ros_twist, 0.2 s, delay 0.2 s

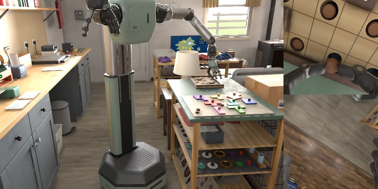R 430 -505 1295, 0 0 -100, 0 100 0, 126, tips 0 -75 145, 23 74 147, 0 74 147, -23 74 147. L 263 706 826, 13 -6 -99, -90 42 -14, 15, tips 0 18 129, 23 -93 137, 0 -14 131, -23 -91 138. Base. Camera 1276 -1068 1365, -69 64 -33, 69 73 -2

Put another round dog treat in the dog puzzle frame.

right_twist: {linear: {x: 0.000, y: 0.000, z: 0.000}, angular: {x: 0.00, y: 0.00, z: 0.00}}
right_gripper: {position: 0.126}
right_thumb: {thumb_x: 0.000, thumb_y: 0.000, thumb_z: 0.000}
right_index: {index_x: 0.000, index_y: 0.000, index_z: 0.000}
right_middle: {middle_x: 0.000, middle_y: 0.000, middle_z: 0.000}
right_ring: {ring_x: 0.000, ring_y: 0.000, ring_z: 0.000}
left_twist: {linear: {x: 0.001, y: -0.002, z: -0.031}, angular: {x: 0.00, y: 0.00, z: 0.00}}
left_gripper: {position: 0.013}
left_thumb: {thumb_x: 0.000, thumb_y: -0.010, thumb_z: 0.000}
left_index: {index_x: 0.000, index_y: 0.000, index_z: 0.000}
left_middle: {middle_x: 0.000, middle_y: 0.000, middle_z: 0.000}
left_ring: {ring_x: 0.000, ring_y: 0.000, ring_z: 0.000}
cmd_vel: {linear: {x: 0.000, y: 0.000}, angular: {z: 0.00}}
